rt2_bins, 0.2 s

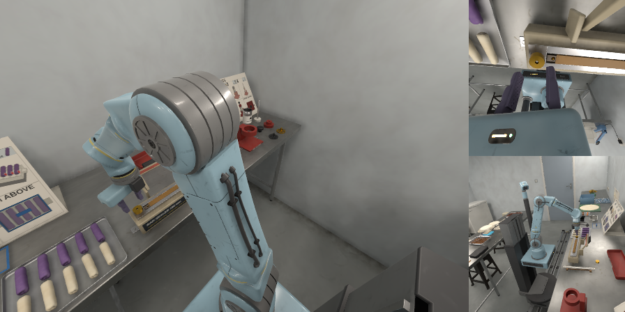R 449 79 118, 0 0 -100, 32 -95 0, 40. Base. Camera -2 121 550, 53 -58 -62, -74 -68 0

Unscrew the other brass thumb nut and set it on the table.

0 129 129 112 128 127 128 115 128 128 128
